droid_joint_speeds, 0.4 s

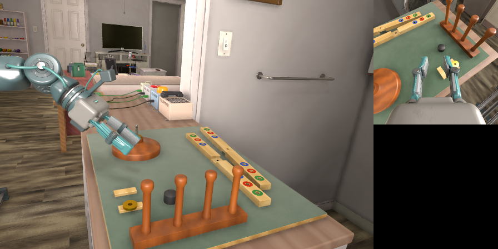R joints 6 91 29 40 -31 -44 -141, 733 -151 129, 69 -42 -59, -53 -85 0, 36. Torso joints 616. Camera 623 -685 353, 40 86 -31, 91 -40 7

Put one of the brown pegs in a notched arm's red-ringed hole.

[0.39, -0.07, 0.001, 0.001, 0.18, 0.19, -0.26, 0.62, 0.000]
